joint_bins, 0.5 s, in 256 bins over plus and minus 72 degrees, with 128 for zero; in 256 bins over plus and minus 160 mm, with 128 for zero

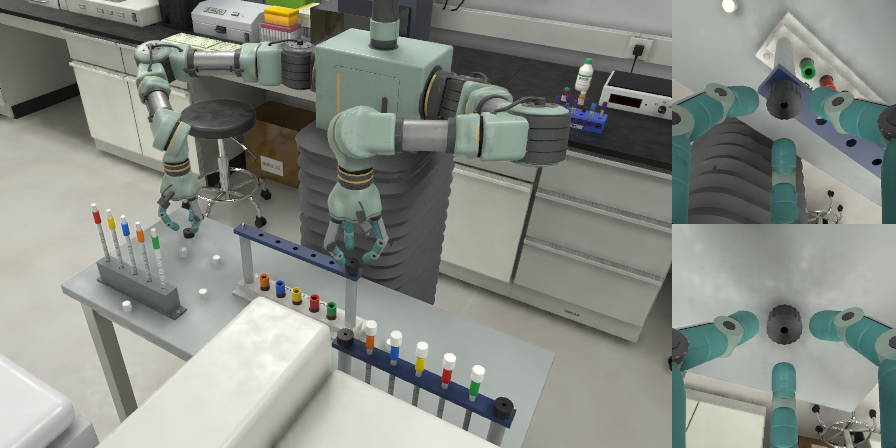R joints 92 68 -109 122 -125 88 -50, 383 -338 38, 0 1 -100, -17 -98 -1, 38, tips 0 -27 146, 23 14 146, -23 13 147. L joints 109 39 -100 108 -109 105 14, 467 175 209, 0 0 -100, 94 -35 0, 38, tips 0 27 147, 23 -14 147, -23 -13 147. Torso joints 336. Base. Camera 1181 557 831, -71 -42 -57, -51 86 1

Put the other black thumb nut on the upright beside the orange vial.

123 127 127 126 126 124 130 68 128 128 128 128 128 128 128 128 128 124 128 127 129 126 125 131 68 128 128 128 128 128 128 128 128 128 128 128 128 128
